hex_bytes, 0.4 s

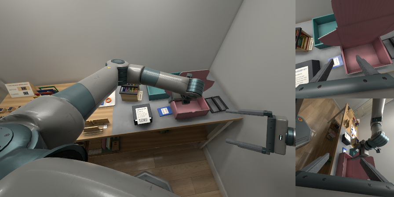R 359 494 234, -72 52 46, -9 -73 68, 128. L 187 602 459, -3 90 44, 100 1 5, 92. Base. Head 21 51. Camera 734, 0 78 62, 100 0 0

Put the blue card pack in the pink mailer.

8088038038008008000007DA70B85B6A97F0B1B47D800800800800800
